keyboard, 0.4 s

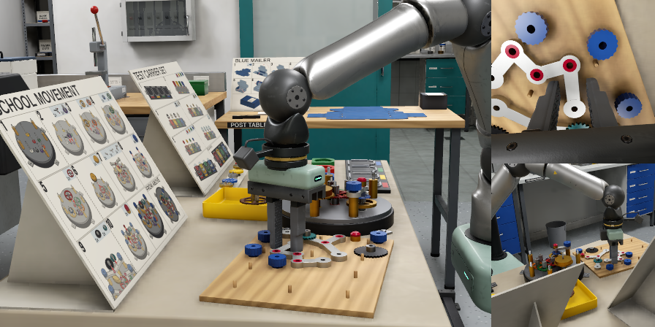R 55 314 981, 0 100 0, -78 0 62, 27. Base. Camera 337, 0 19 98, 100 2 0

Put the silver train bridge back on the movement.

> f1 x27
